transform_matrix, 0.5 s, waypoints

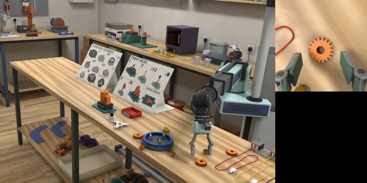R 309 727 49, -6 35 -93, 99 17 0, 62. Base. Camera 503 1917 707, 8 -94 -32, -99 -10 5
matrix: -0.159 0.986 -0.060 0.309 0.920 0.169 0.352 0.727 0.357 0.001 -0.934 0.049; gripper: 0.062
base: 0.000 0.000 0.000

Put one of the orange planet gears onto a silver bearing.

matrix: -0.157 0.986 -0.060 0.308 0.921 0.168 0.352 0.728 0.358 0.000 -0.934 0.018
